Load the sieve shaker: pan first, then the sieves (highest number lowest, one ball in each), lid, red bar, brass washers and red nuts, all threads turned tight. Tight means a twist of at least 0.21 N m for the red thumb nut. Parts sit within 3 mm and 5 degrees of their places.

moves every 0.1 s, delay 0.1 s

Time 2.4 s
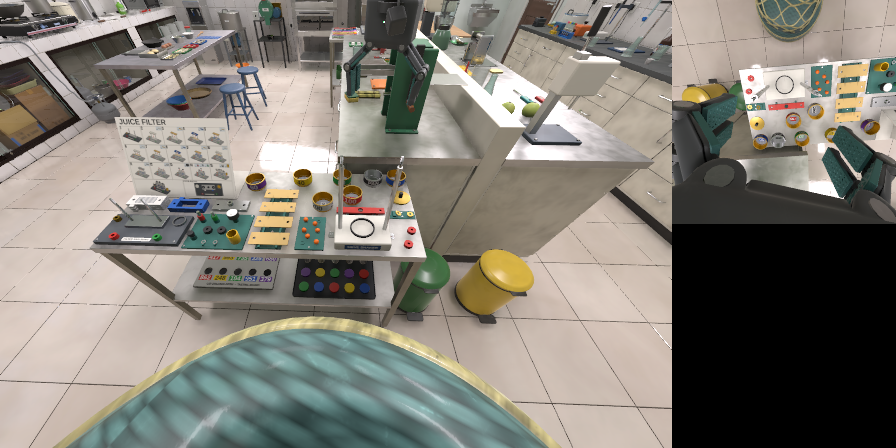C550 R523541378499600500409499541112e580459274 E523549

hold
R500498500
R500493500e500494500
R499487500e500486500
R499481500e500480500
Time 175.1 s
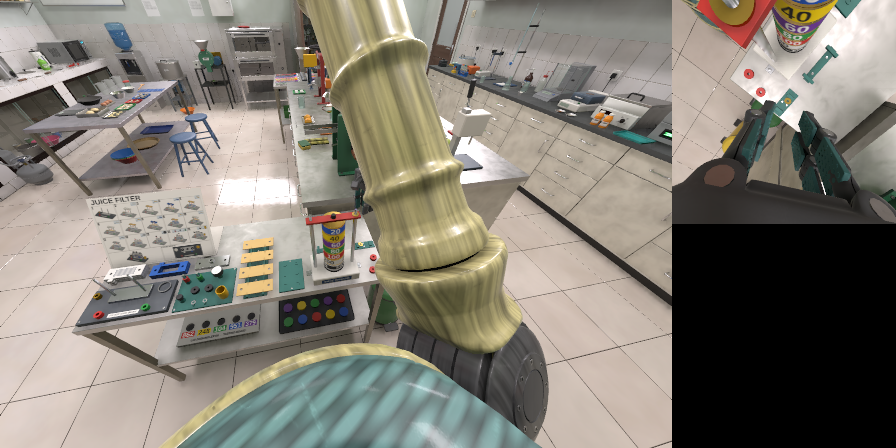C544 R527635419500600499447500585034e496481353 E459544

R507553509501515500500e502538537
R506553508501514500503e502540535
R505552507500513499500e507538532
R505551505500511500500e511537530
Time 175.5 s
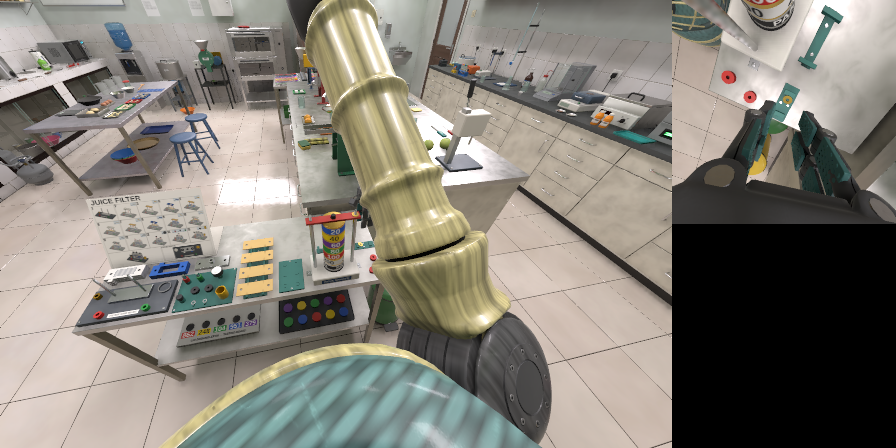C544 R530658423500600500469500595035e497498369 E459544

R504545504501508500500e511533526
R503537504501506499500e507528520
R502526502502503495500e487524509
R500516500503501490500e463523497
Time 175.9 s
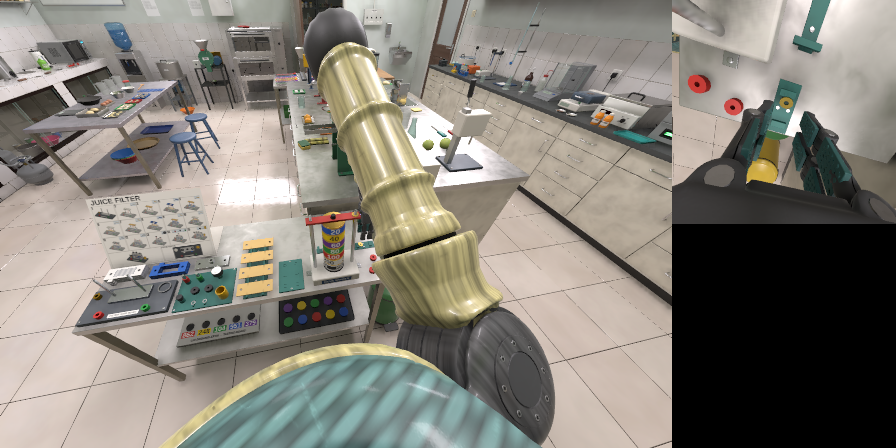C545 R532678425501600499482501598037e500513380 E459544

R500510499503500487500
R500509499503500487500
R501507500502499492500
hold
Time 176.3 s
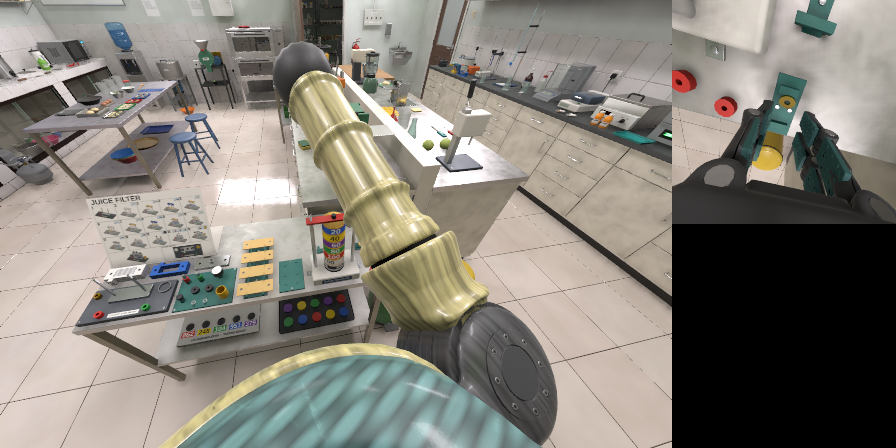C544 R532684426517598503483500599037e482524378 E459544

hold
R500499499
hold
hold
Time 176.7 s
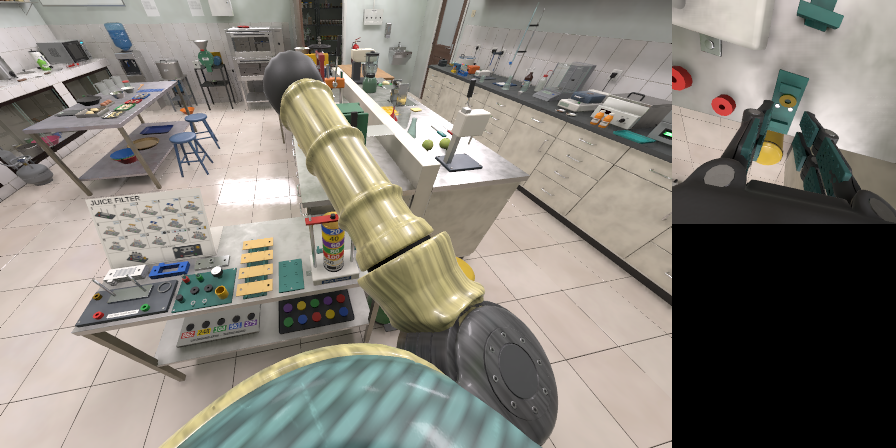C544 R532685426519598504483500598037e479525377 E459544

hold
hold
hold
hold
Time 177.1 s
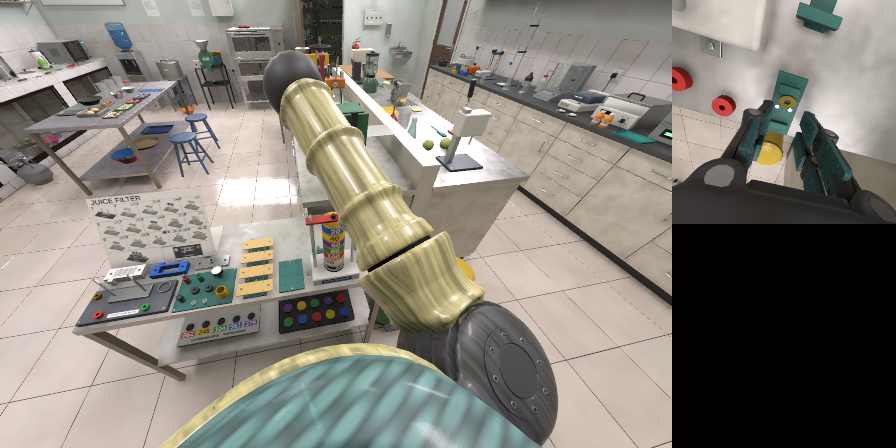C544 R532685426519598504483500598037e479525377 E459544

R500502499
R500504499
R500505499
R499505499
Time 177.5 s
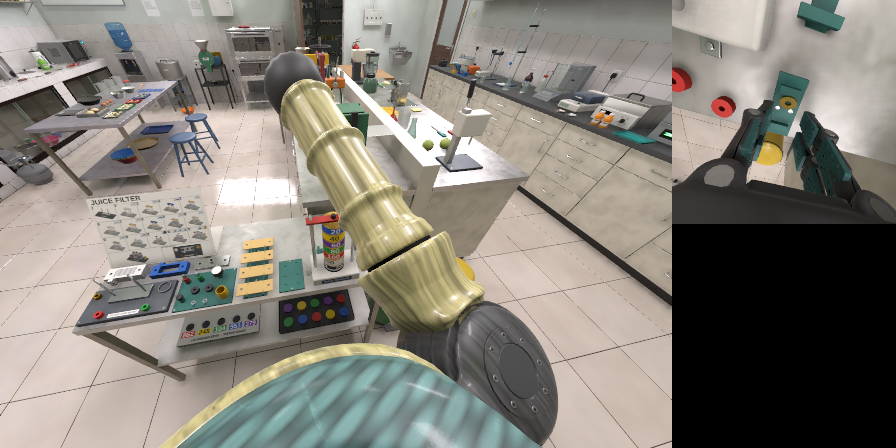C544 R532686425519598504483500598037e480526378 E459544

R499505498
R499505499
R499505499
R499505500
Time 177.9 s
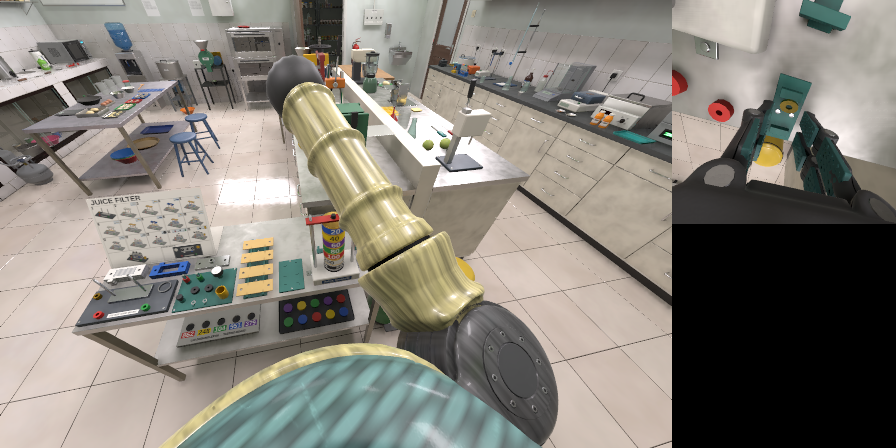C544 R532688425519598504483500598037e480528379 E459544

R500505500
R500504500
R500503499
hold
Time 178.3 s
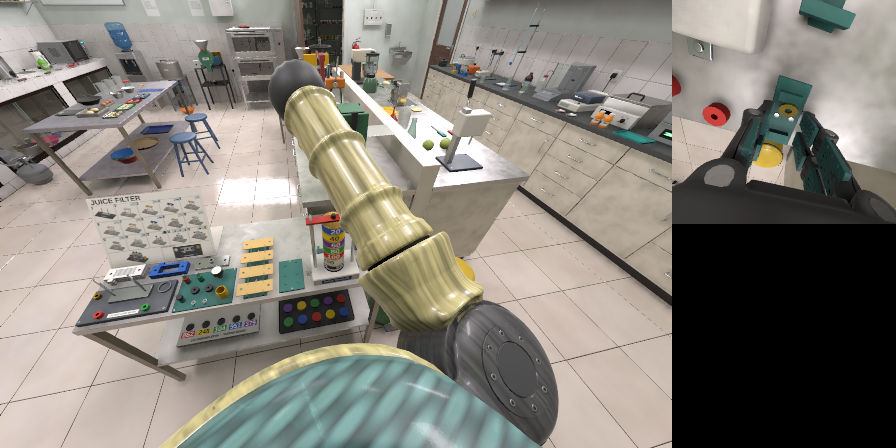C544 R532691425519598504483500598037e481529379 E459544

hold
hold
R500499500500501500482
hold
hold
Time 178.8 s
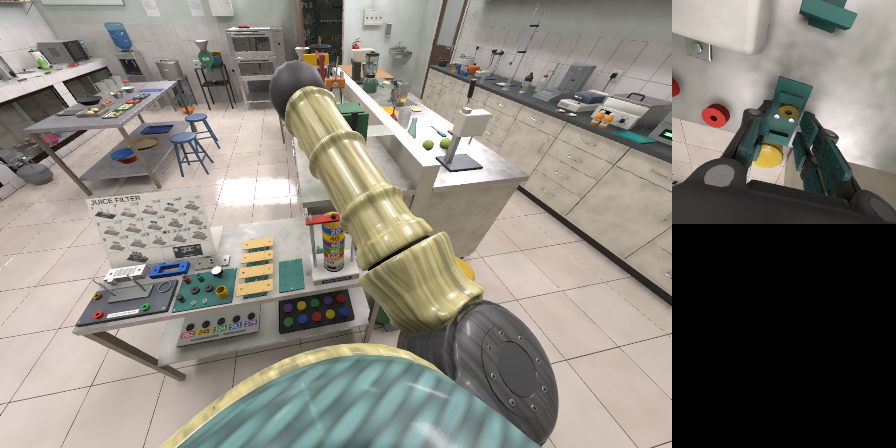C544 R532691425519598504483500599033e481530380 E459544

R500500499500500499492
hold
R499500499500499500500
hold
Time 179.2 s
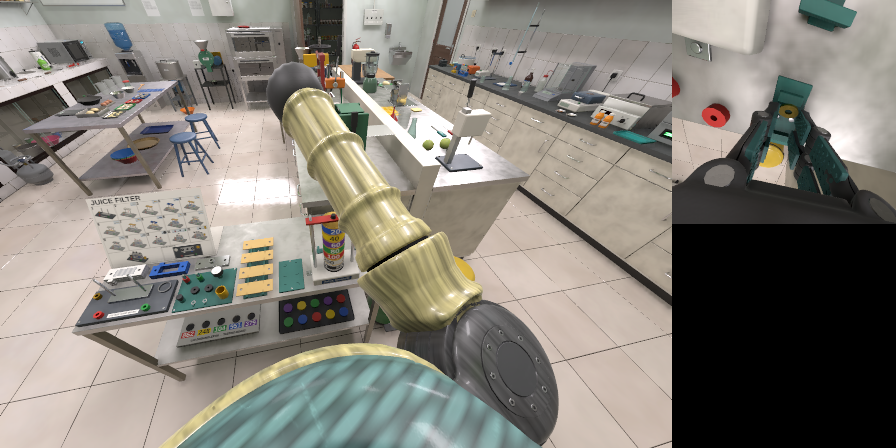C544 R532691425520598504483500599023e480530379 E459544

R500500500
hold
Re503499501
Re513494504
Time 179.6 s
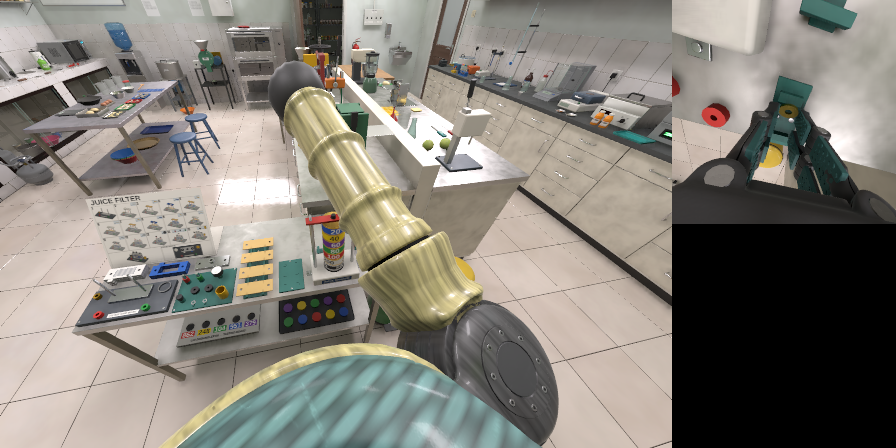C544 R532691425519598504483500598023e480530379 E459544

Re522490507
Re525490508
Re521492506
R499500499e518493505
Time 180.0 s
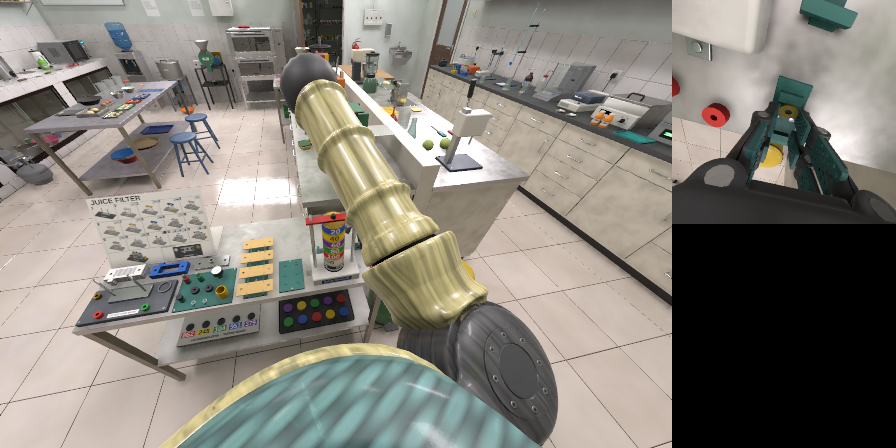C544 R532691425520598504483500598023e488526382 E459544

Re518494505
Re518495505
Re516496504
Re516496504
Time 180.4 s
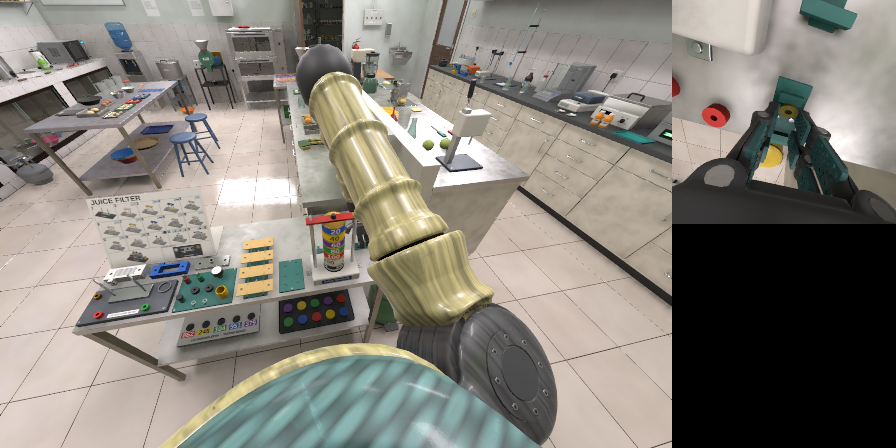C544 R532691425520598504483500598023e495524384 E459544

Re516496504
Re516497504
Re516498504
Re515498504
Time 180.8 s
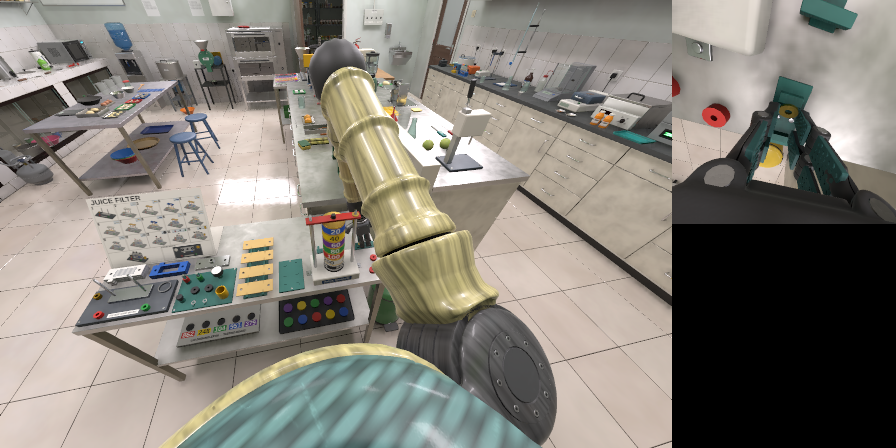C544 R532691425520598504483500598023e501522385 E459544

Re514498503
Re514498503
Re514499503
R500497500
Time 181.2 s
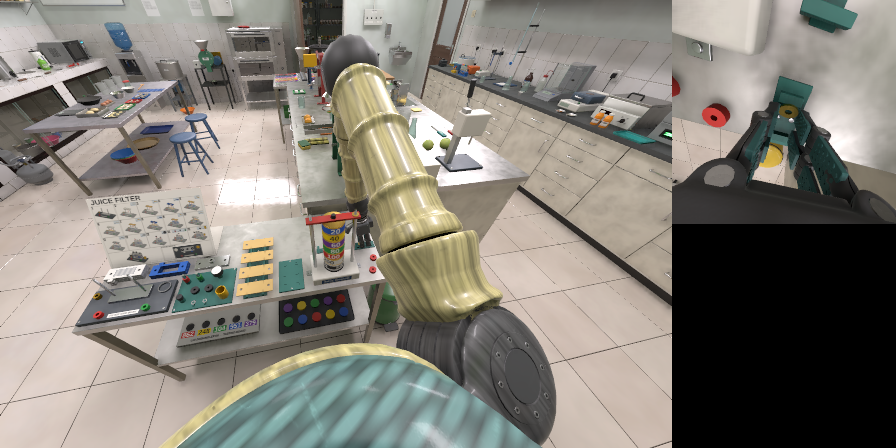C544 R532691425520598504483500599023e508520386 E459544

R500493500
R500488499
R499485499500500501500
R499484500499500506500
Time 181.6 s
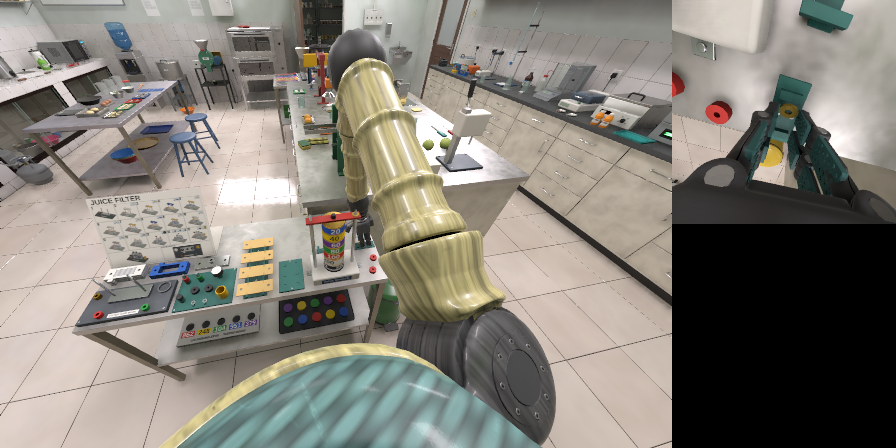C545 R532688425519598504483500599023e510518385 E459544

R499484499498500511500
R500484499497500514500
R498481499497500512500
R495473498498499507500
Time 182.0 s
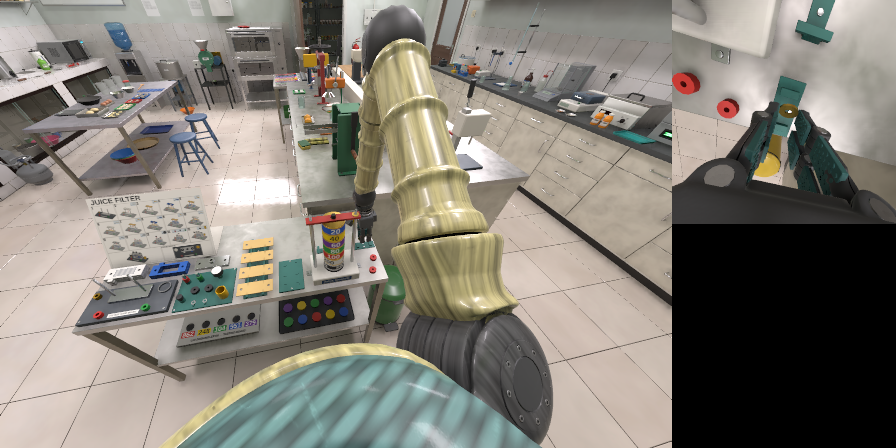C544 R532681425506600501483500599023e530510384 E459544

R491463495500497502500e517471482
R488454492500495500500e506465476
R486449490500494500500e501462473
R485448490500493500500e502462471
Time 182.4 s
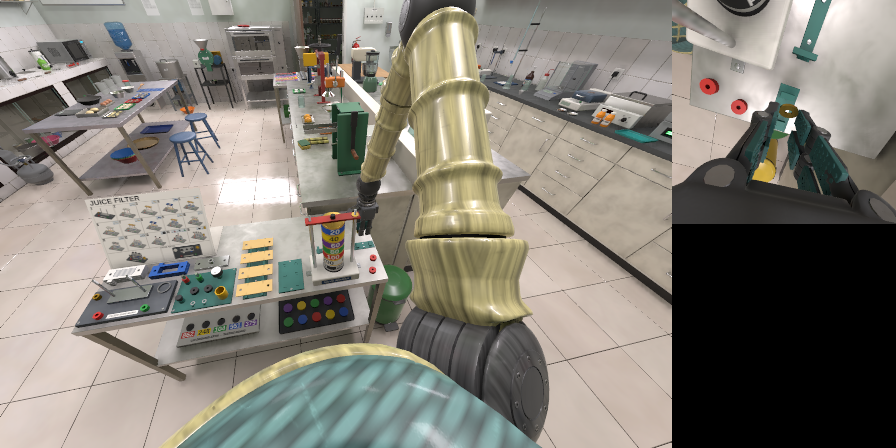C545 R528667423500600500479500598023e540498376 E459544

R484449490500492499500e502464469
R484451489499491499500e502466467
R481450488499490500500
R477451485499489500500
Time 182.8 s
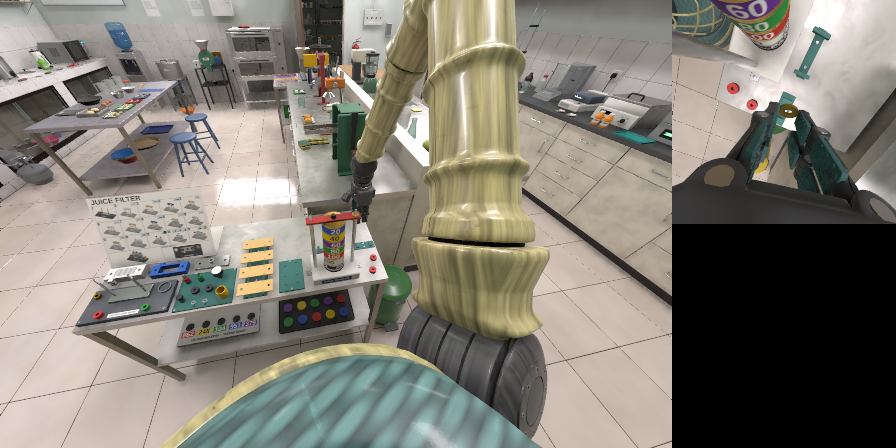C545 R522644419500600501467499594023e541482363 E459544

R474452483499489500500
R473454482500488500500
R473456482500487500500e505476468
R472458481499487500500e507480470
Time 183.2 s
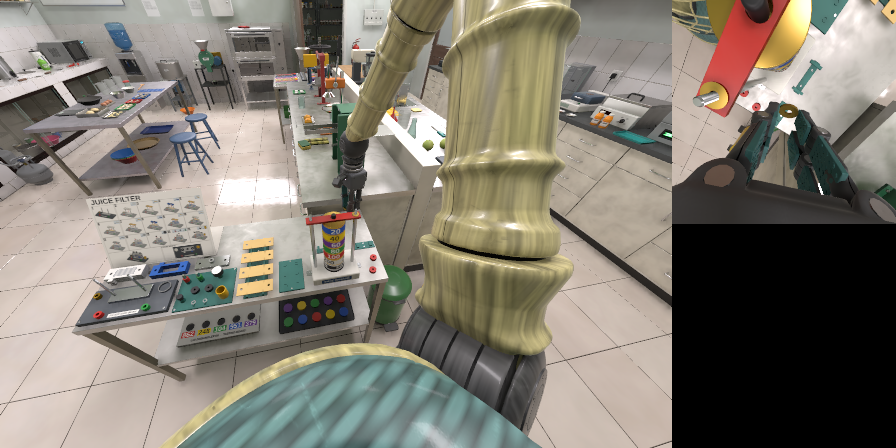C544 R512624412500600501452499588023e542469348 E459544

R470461481499487500500e506483473
R469465481499488500500e504486476
R470468481500488500500e503488478
R471473481500488500500
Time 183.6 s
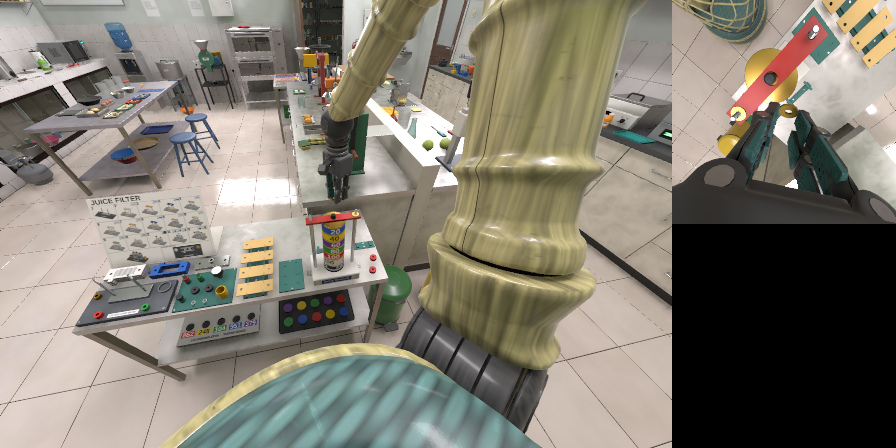C544 R499607404500600500436500577023e543461336 E459544

R473477482499489501500
R475481484499490501500
R478486487500491500504
R482492489500493500500
